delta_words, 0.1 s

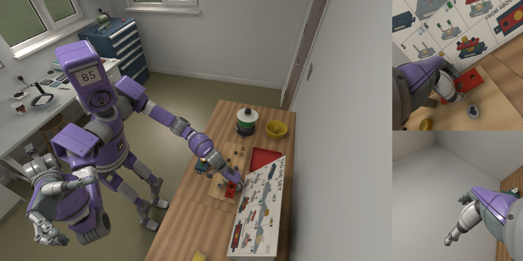R -277 381 170, 98 -16 -14, -15 -8 -99, 96, tips 15 -12 123, 21 106 124, 4 106 125, -13 107 122. L 123 987 517, 0 100 0, -94 0 34, 40, tips 15 -19 124, 23 -74 125, 6 -74 125, -10 -40 65. Base. Camera 1009, -5 72 69, 100 7 0

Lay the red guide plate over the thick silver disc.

R right 0 L left 2 up 4 away 3 close 16t501485497i500508499m500508498r500500497 B500500500
